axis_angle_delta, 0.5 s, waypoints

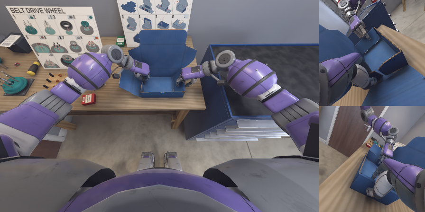R 424 -125 49, 3 22 -97, 9 97 22, 12, tips 15 30 123, 15 70 125, 6 43 69, -10 41 62. L 480 89 34, 17 2 -99, -9 100 0, 0, tips 18 -40 123, 17 -52 123, 6 -46 61, -10 -43 56. Base. Head 0 66. Camera 82 0 536, 41 0 -91, 0 -100 0

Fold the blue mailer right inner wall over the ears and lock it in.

right position: -0.1 -0.1 -0.1; rotation: 1.00 -0.03 -0.04 2.1; gripper: 0.0; thumb: 0.1 1.1 -0.3; index: 0.1 -1.3 -0.3; middle: 0.0 0.0 0.0; ring: 0.0 0.0 -0.1
left position: -0.2 0.8 -0.2; rotation: 0.01 -0.50 -0.87 4.8; thumb: 0.1 -2.5 -1.2; index: 0.4 2.2 -1.2; middle: 0.0 0.1 0.1; ring: 0.0 0.1 0.1
base: 0.0 0.0 0.0
